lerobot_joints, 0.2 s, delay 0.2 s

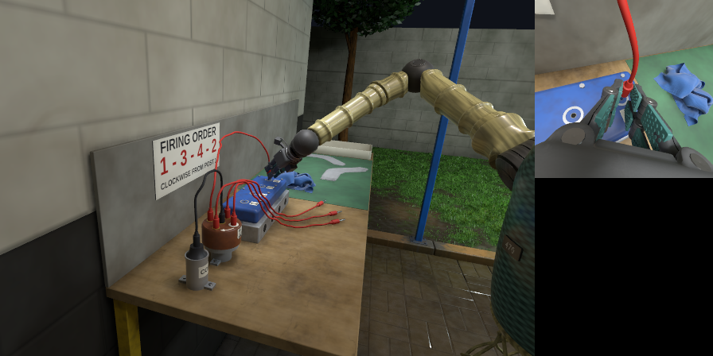R joints 143 59 18 113 -131 -64 108, 758 -580 154, 54 -54 -64, -71 -71 1, 15. Torso joints 586. Camera 597 643 520, 14 -94 -31, -99 -16 5
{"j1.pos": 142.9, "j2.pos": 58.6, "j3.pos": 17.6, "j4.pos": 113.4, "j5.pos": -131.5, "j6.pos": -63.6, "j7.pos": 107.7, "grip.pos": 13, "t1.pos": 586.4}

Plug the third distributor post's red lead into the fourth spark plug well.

{"j1.pos": 142.6, "j2.pos": 58.7, "j3.pos": 17.5, "j4.pos": 113.5, "j5.pos": -131.8, "j6.pos": -63.5, "j7.pos": 108.1, "grip.pos": 0, "t1.pos": 586.4}
